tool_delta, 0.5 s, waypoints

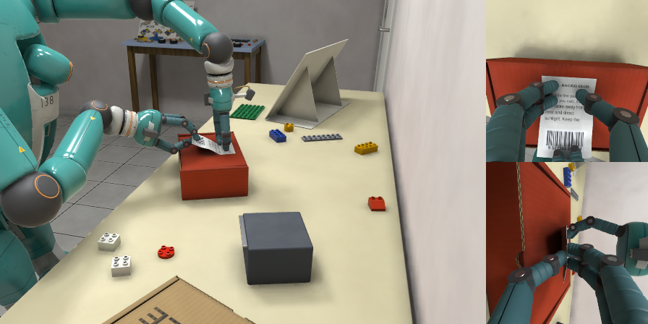R -122 386 1031, 86 34 37, 33 -94 10, 0, tips 0 -7 145, 12 6 146, -12 4 147. L -42 404 1050, 6 100 3, 16 2 -99, 23, tips 0 20 145, 12 -19 146, -12 -20 146. Base. Camera 498, 0 40 92, 100 -1 0

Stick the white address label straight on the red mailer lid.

R499512502500500500505t500494500i500505500m500505500 L499500503500500500502t500501500i500500500m500500500 B500500500
